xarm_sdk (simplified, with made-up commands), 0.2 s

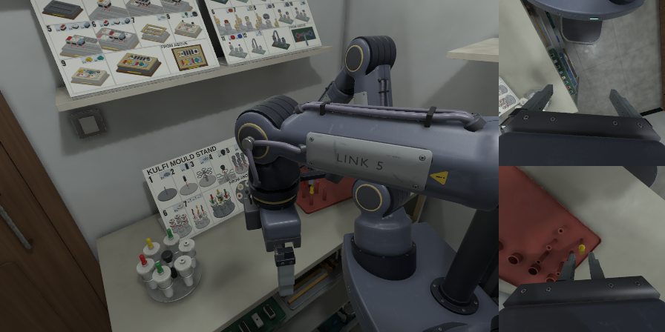R 137 -516 131, 0 0 -100, 49 87 0, 24. L 377 24 376, 0 0 -100, 0 100 0, 110. Base. Camera 424 317 727, -5 -86 -51, -99 11 -9
right.set_servo_cartesian([137.4, -515.9, 131.3, 180.0, 0.0, 150.9])
right.set_gripper_position(187)
left.set_servo_cartesian([376.6, 24.0, 376.2, 179.9, -0.1, 180.0])
left.set_gripper_position(850)
base.move(0.0, 0.0, 0.0)

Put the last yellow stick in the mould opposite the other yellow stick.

right.set_servo_cartesian([137.7, -515.6, 130.3, 180.1, 0.0, 151.0])
left.set_servo_cartesian([376.4, 23.9, 376.3, 180.0, -0.1, 180.0])
